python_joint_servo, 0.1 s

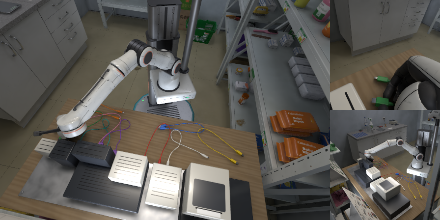R joints 50 43 67 -66 87 115, 399 -655 -1, 16 -36 -92, -98 -19 -9, 5, tips 24 47 155, 25 84 157, 9 62 105, -14 57 94, -30 56 84. Torso joints 343. Base. Camera 866 -269 810, -54 18 -82, 23 97 5
arm.servo_j([0.880, 0.746, 1.169, -1.144, 1.525, 1.999])
arm.gripper.move(0.005)
arm.move_thumb(0.024, 0.047, 0.155)
arm.move_index(0.025, 0.084, 0.157)
arm.move_middle(0.009, 0.062, 0.105)
arm.move_ring(-0.014, 0.057, 0.094)
arm.move_little(-0.030, 0.056, 0.084)
torso.move(0.343)
base.move(0.000, 0.000, 0.000)

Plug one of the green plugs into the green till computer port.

arm.servo_j([0.880, 0.747, 1.170, -1.141, 1.523, 2.002])
arm.gripper.move(0.000)
arm.move_thumb(0.025, 0.057, 0.150)
arm.move_index(0.027, 0.075, 0.152)
arm.move_middle(0.009, 0.061, 0.100)
arm.move_ring(-0.014, 0.057, 0.090)
arm.move_little(-0.030, 0.056, 0.080)
